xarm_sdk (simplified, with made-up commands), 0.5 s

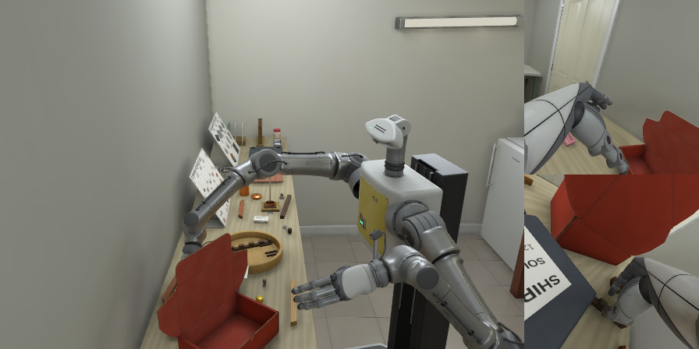R 773 64 39, 26 18 -95, 3 98 19, 12, tips 15 31 134, 17 70 135, 7 47 80, -11 43 71. L 479 434 308, 70 -51 -50, -69 -67 -28, 104, tips 9 10 133, 25 -112 135, 6 -113 135, -11 -113 131. Base. Camera 753 1268 948, -18 -91 -37, -98 20 -2
right.set_servo_cartesian([772.7, 63.8, 39.3, 168.7, 14.7, 175.6])
right.set_gripper_position(95)
right.move_thumb(15.3, 30.8, 134.5)
right.move_index(16.5, 70.3, 135.2)
right.move_middle(7.2, 46.7, 79.7)
right.move_ring(-10.9, 43.5, 71.0)
left.set_servo_cartesian([479.1, 434.0, 308.2, -151.1, -54.9, -70.2])
left.set_gripper_position(850)
left.move_thumb(8.8, 9.9, 133.1)
left.move_index(24.9, -112.5, 134.8)
left.move_middle(6.5, -112.5, 135.3)
left.move_ring(-11.4, -113.2, 131.3)
base.move(0.0, 0.0, 0.0)

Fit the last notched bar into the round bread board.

right.set_servo_cartesian([772.8, 62.6, 19.1, 168.7, 14.7, 175.6])
right.set_gripper_position(93)
right.move_thumb(15.4, 31.2, 134.5)
right.move_index(16.6, 70.2, 135.6)
right.move_middle(6.7, 46.9, 79.6)
right.move_ring(-10.9, 43.4, 70.3)
left.set_servo_cartesian([478.9, 433.6, 308.4, -151.0, -54.8, -70.4])
base.move(0.0, 0.1, 0.0)
